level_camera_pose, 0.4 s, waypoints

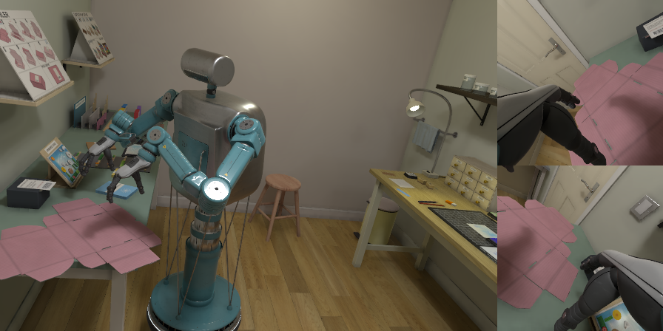R -506 634 1428, 0 100 0, -71 0 -70, 96, tips 15 -12 123, 21 106 124, 4 106 125. L -325 600 1187, 1 100 1, 71 -1 70, 96, tips 15 12 123, 21 -106 124, 4 -106 125. Base. Camera 1570, 5 34 94, 99 -16 0
R373659607500600500429500430096t500500500i500500500m500500500 L419650547501600501571499570096t500500500i500500500m500500500 B500500500

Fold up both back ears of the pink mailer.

R373676607500600500429500430096 L419667547500600500571500570096
